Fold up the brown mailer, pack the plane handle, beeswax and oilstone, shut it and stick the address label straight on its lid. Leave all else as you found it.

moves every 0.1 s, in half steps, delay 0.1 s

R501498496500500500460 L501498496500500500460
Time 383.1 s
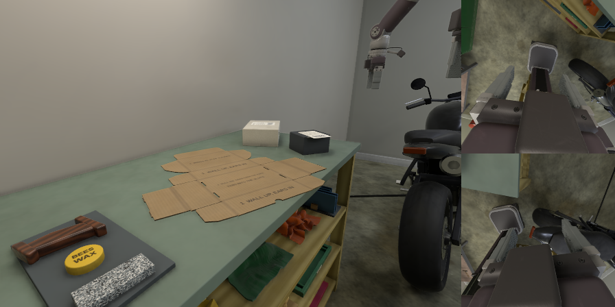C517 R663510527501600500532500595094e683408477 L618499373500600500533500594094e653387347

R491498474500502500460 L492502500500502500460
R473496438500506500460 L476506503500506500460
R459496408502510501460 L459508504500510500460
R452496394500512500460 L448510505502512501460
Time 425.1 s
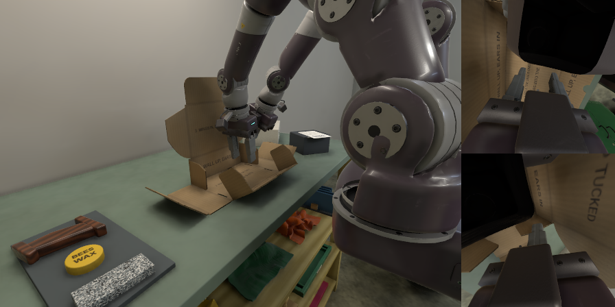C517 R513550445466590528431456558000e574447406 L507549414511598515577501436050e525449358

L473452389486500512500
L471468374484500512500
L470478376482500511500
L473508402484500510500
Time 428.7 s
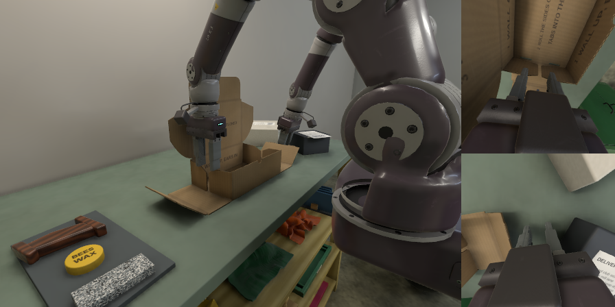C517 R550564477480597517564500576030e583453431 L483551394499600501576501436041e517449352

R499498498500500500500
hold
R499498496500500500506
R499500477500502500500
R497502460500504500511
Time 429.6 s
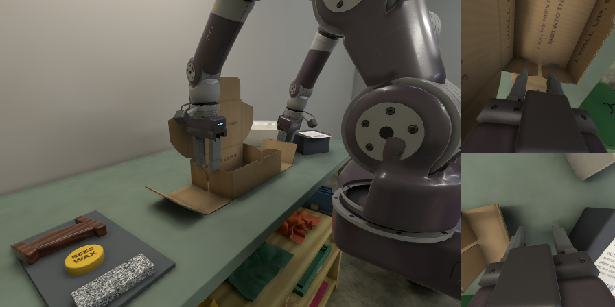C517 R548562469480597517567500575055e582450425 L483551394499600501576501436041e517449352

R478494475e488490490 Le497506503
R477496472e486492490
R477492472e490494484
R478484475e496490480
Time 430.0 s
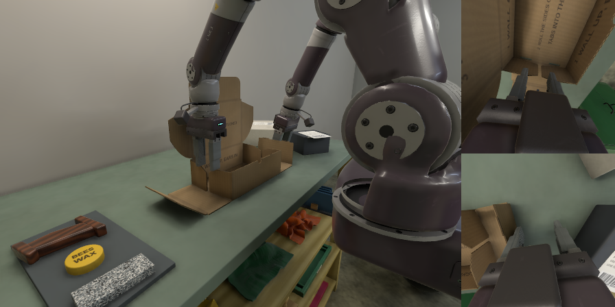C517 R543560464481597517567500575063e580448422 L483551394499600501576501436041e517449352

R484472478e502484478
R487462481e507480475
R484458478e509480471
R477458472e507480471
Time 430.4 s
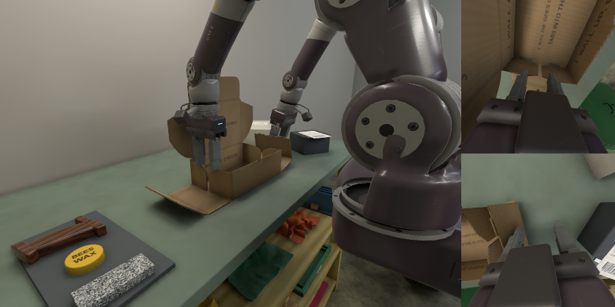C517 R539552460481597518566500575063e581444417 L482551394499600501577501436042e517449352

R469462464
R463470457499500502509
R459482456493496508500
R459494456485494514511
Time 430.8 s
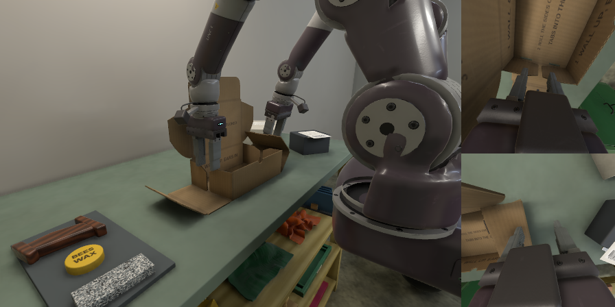C517 R532547452479596516566502575071e581441411 L483551394499600501576501436041e517449352

R459506456483494516500
R461514457483494516497
R467516463483492516500
R472516469483492514487
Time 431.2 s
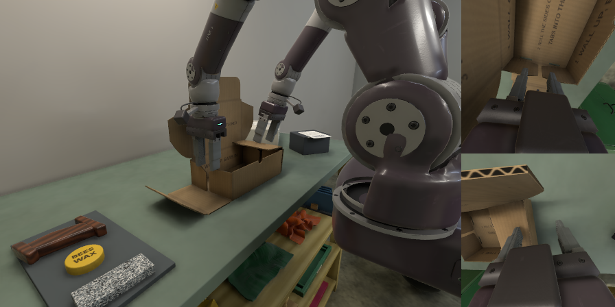C517 R524548444467594503561519577070e580443412 L483551394499600501576501436041e517449352

R477512472489496509500 L503508497
R479508473497498503490
R482506476
R487508481500500500493
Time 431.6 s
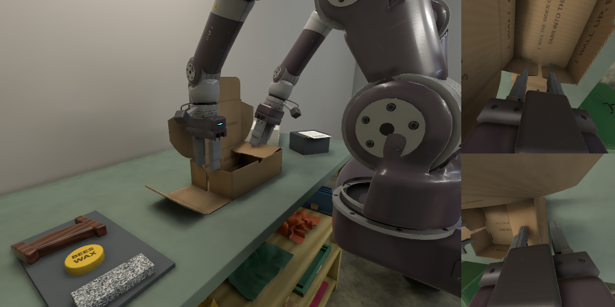C517 R519550438463593498559525577041e578445411 L483551394499600501576501436041e517449352

R489508486503500505500
R494508492508500507495
R501512496513502504500
R504516499515504500492
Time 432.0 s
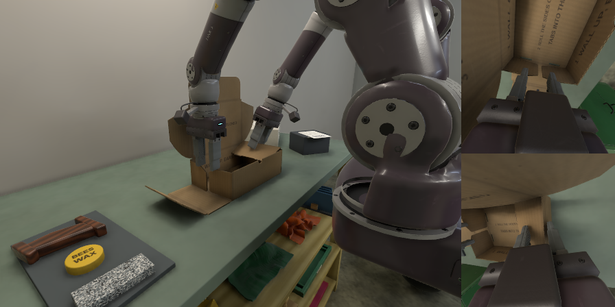C517 R518551437460592503559523578036e578445409 L483551394499600501576501436041e517449352

R504518499517504499500
R504518499520506497490
R506520502521508498493
R504522501521508498495
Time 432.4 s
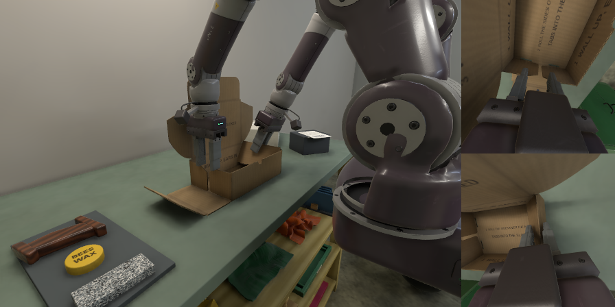C517 R519555437462590520563509577023e575445407 L483551394499600501576501436041e517449352

R506522502521508498495
R509524505521508498500e478516489
R510530507521510498500 Le495504503
R514528510521510498506
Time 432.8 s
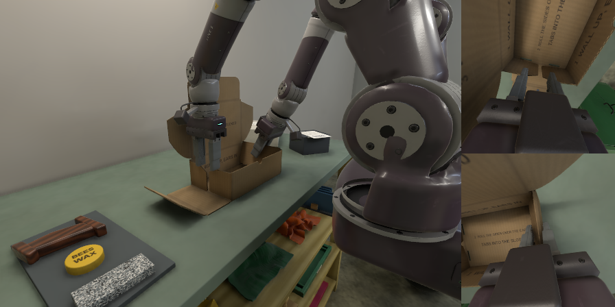C517 R520558438463586535567499574020e571447404 L483551393499600501576501436041e517449352

R513524512519512493500
R514522510516512488503
R517520513512510487500
R516518515510508488500
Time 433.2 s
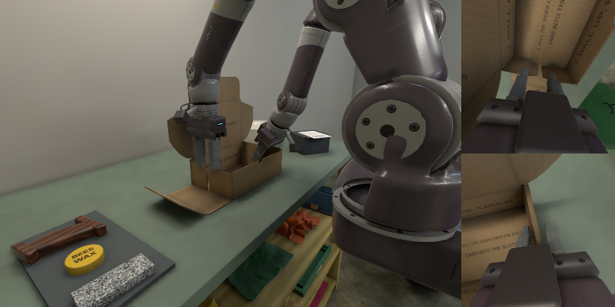C517 R522562439471583547572487568032e564450403 L483551393499600501576501436042e517448352

R513516512507506492500
R510516509
R508520507
R508524507
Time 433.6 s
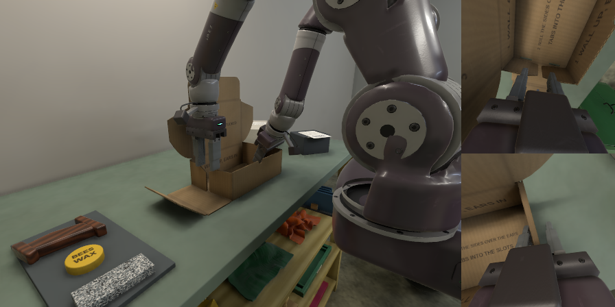C517 R523563440475583549573483566032e562451403 L482551393499600501576501436042e517448353

R508526507
R506528508
hold
R506524508
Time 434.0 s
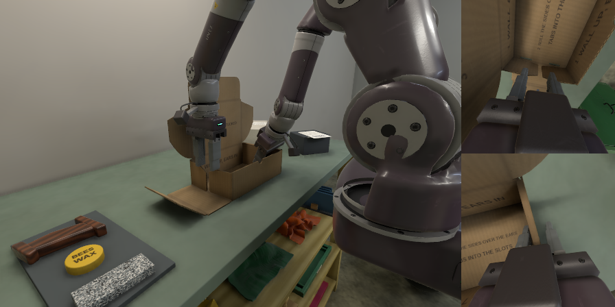C517 R523565440475584548573483567031e561452404 L482551393499600501576501436041e516449353

hold
hold
R504512507507500504495 L512506510499500498503
R502504507 L516502515499498498489
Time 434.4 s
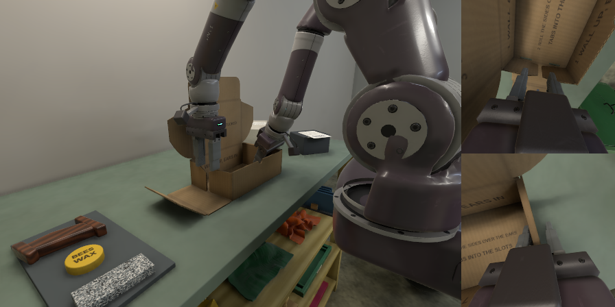C517 R523565440476585547572484567029e562451404 L483551394499600501576501436042e517449353

R502502507 L504488501501488498500
L487470480504476499500
L466474461508460500500
L453492448510448501500
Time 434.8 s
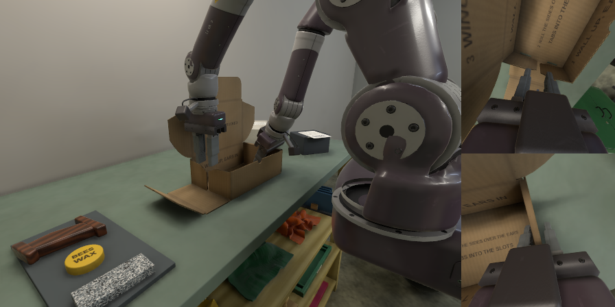C517 R523564440475584548573483567027e562451403 L480547390499600504587503450030e517446348

R503506505 L448502445510444501500
L448502445510444501500
L448502443510442501500
L446502442510442501500
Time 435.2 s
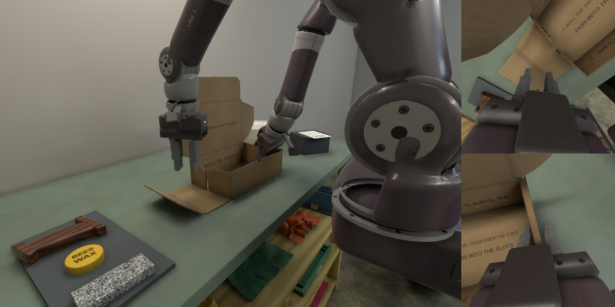C517 R523564440475584548573483567027e562451403 L469548378496599511599505491030e513445341

L446502444510444501500
L448504445508444500500
L448504443508442500500
L450508445510442501500
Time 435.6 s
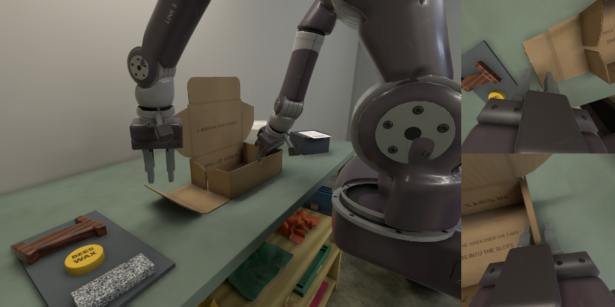C517 R523564440475584548573483567026e562451403 L457549366491598516594504533030e509446334

L460532459510444503500
L473560473510444503500
L486572485508450502500
L492566491506460502500
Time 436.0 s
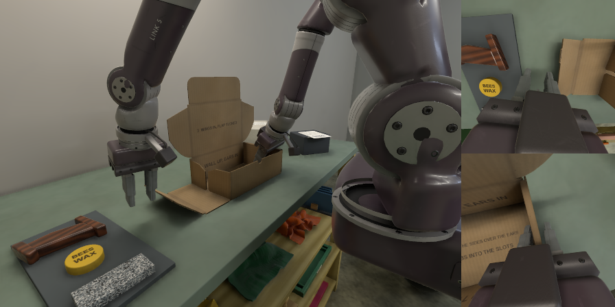C517 R523564440475584548573483567026e562451403 L450559359483597518573501568030e502451333

L499540498504478501500
hold
hold
L501498502499500502500
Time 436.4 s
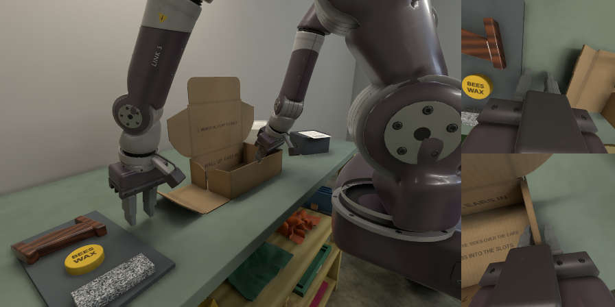C517 R523564440475584548573483567026e562451403 L449565359481597517566500575030e500453334

hold
L504498501500500500500
L504498501
L503498503500500500506
L506500521500504500500
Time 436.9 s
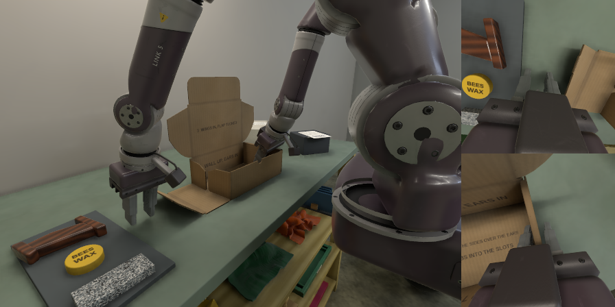C517 R523564440475584548573483567026e562451403 L449565359481597517566500575034e500453334

L511500539500508500512
L514488536
L518478524500502500511
L521478521
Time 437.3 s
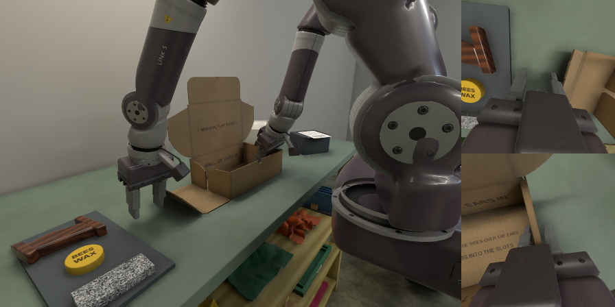C517 R523564440475584548573483567026e562451403 L452563365481597518569500573056e502452337

L523484521500500500508
L524490524
L527494527
L525492526
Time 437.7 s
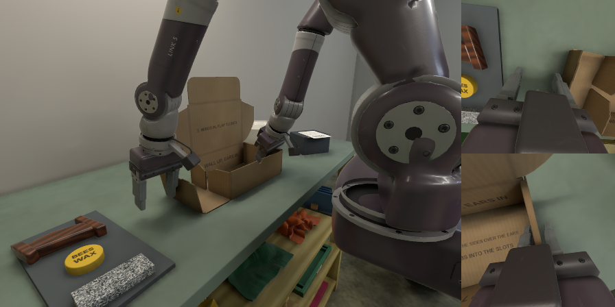C517 R523564440475584548573483567026e562451403 L456560370481597518569500573064e505450339

L524484524
L519472520
L518464516
L521458521
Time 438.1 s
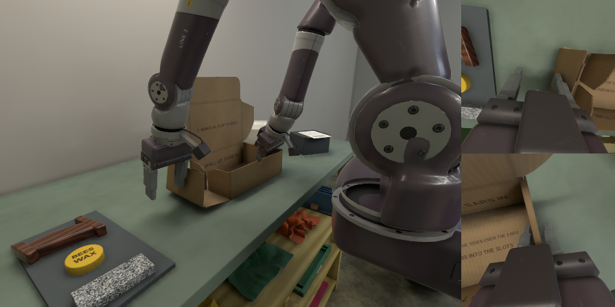C517 R523564440475584548573483566026e562451403 L461554375481597518569500573063e510447340

L525458526
L534462533
L539470539502500499509
L541482544509502492500
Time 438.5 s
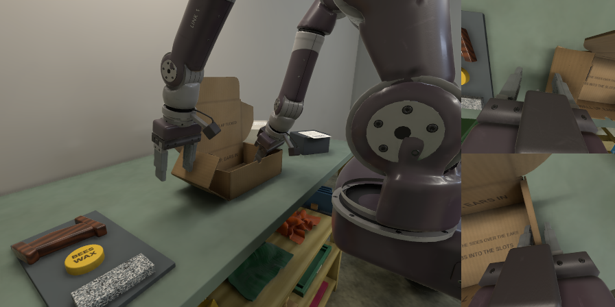C517 R523564440475584548573483566026e562451403 L466547381481596518568500573071e516443340

L543494546514506488503
L541506546517508484500
L539514543517506484496
L535518538515506484500
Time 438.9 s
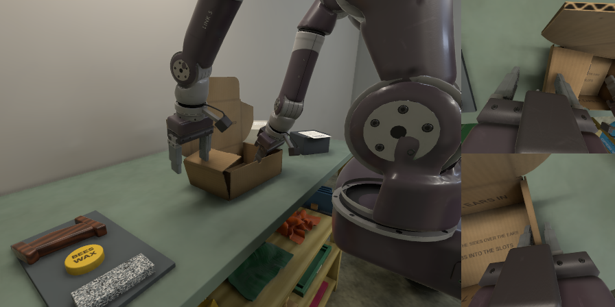C517 R523564440475584548573483566026e562451403 L475547390492595529570485569071e517444341

L528516531515508486487
L525512526509506490500
L524510524503502497490
L523508521
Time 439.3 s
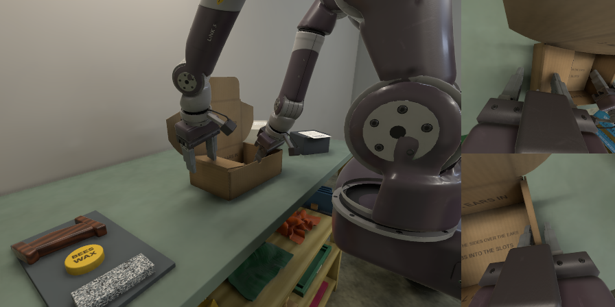C517 R523564440475584548573483566026e562451403 L480549396500593536571475566048e516446343

L518506516502500501493
L513506512505500504500
Re498508501 L507510506506500508495e503498503
L504512501502498513500
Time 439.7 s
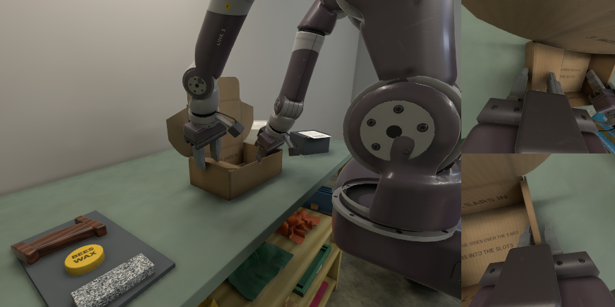C517 R523564440475584548573483567026e562451403 L483550399497592539572475565038e518446344

L502516499499496516492
L501518496497494518500
L501522496496494520490
L499522496496494520493
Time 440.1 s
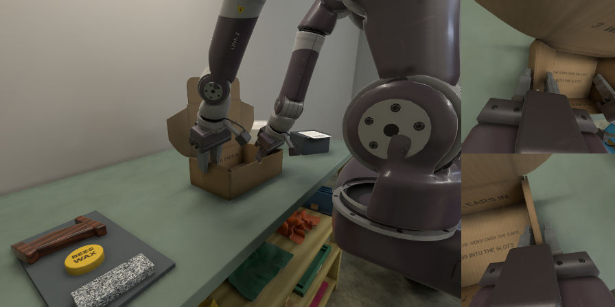C517 R523564440475584549573483567026e562451403 L482553398482591537572486568023e521445345

L501524496496492520493
L497522495498492520494
L495520494498492520500
L496526493496490520490
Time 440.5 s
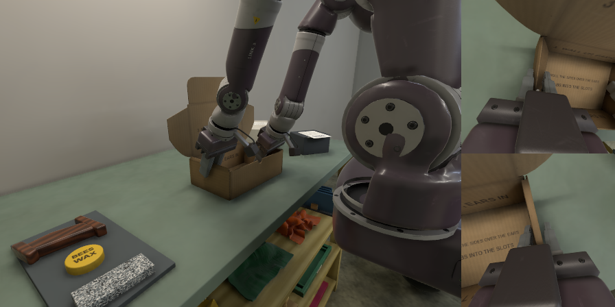C517 R523564440475584549573483566026e562452403 L482556397466587535569498572021e524448347

L493530489496490520506
L493532489490488518500
L493530489487486517510
L489518486486488512500
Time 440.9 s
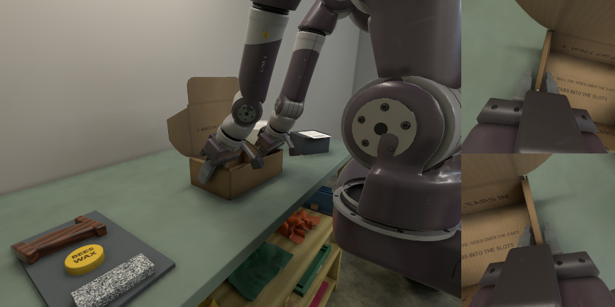C517 R523564440475584549573483566026e562451403 L481562395453584527563511577032e524451353

L488514484489492509500
L491514487
L494516492
L494520492498498501500
